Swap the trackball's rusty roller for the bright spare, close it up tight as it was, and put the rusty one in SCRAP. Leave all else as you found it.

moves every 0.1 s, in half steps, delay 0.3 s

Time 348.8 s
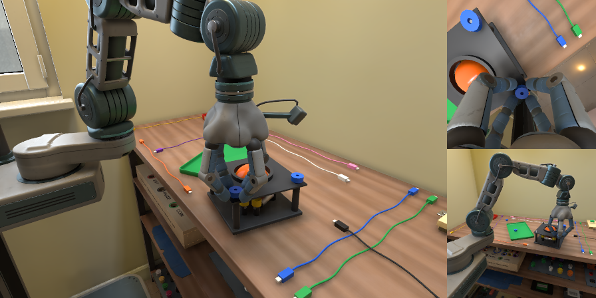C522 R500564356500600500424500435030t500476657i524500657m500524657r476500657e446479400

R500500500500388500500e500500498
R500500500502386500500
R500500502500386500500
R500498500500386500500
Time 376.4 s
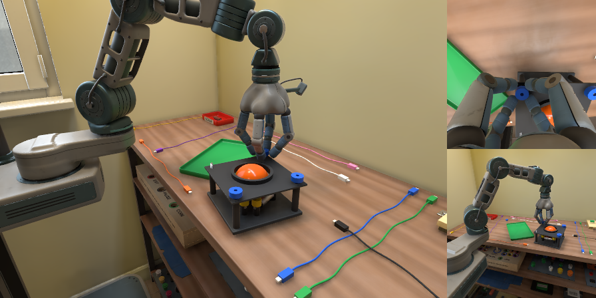C522 R518564399500600500461500408026t500477656i522500657m500522657r477500657e451481419

R500498500500392500500
R500500500500392500500i502500500m500502500
R500500500500392500500t500498500i503500500r499500500e502500498
R500498500500392500500t500498500m500503500
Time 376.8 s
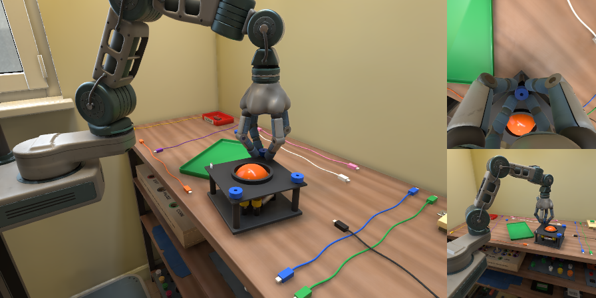C522 R519564399500600500548500412026t500477656i522500657m500522657r477500657e451480418

R500498500500392500500t500498501r498500501
R500500498500390500500
R500500500500390500500t500499501
R500500502500392500500i501500500
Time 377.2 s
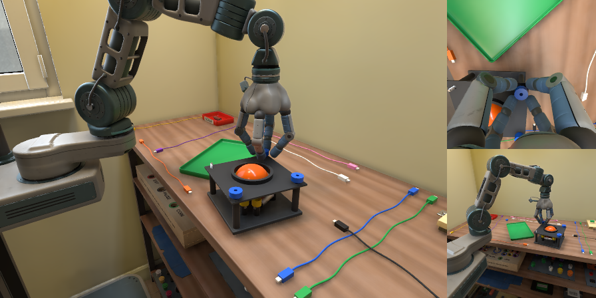C522 R518564399500600500596500472029t500476656i524500657m500524657r476500657e451479417

R500498500500392500500
R500500500500392500500
R500500500500392500500
R500500500500392500500
